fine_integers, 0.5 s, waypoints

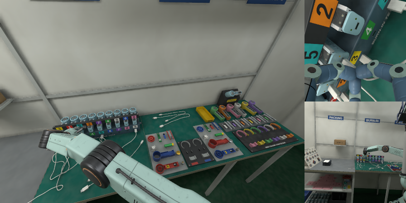R 700 357 94, 61 -23 -76, -71 28 -65, 0, tips 0 -6 131, 8 4 133, -8 4 133. Base. Camera 49 169 731, 71 -38 -59, -47 -88 0
70036,35742,9404,-14805,21676,-7877,7,0,-624,13107,765,398,13300,-820,425,13302,0,0,0

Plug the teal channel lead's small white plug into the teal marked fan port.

70639,35563,9435,-14804,21661,-7881,0,0,18,12691,-434,-245,12386,379,-232,12396,8,-2,-2
